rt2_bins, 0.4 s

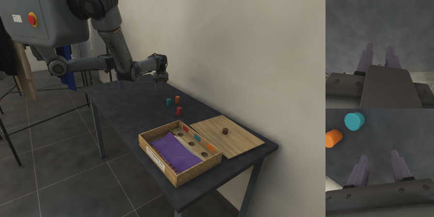R 564 -212 853, 3 0 -100, -64 77 -2, 45. L 450 39 868, 4 4 -100, -70 -71 -5, 28. Base. Camera -553 -801 1402, 78 40 -48, 46 -89 1

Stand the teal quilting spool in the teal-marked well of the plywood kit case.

0 123 114 127 128 128 69 120 128 128 128 128 128 128 178 128 128 128
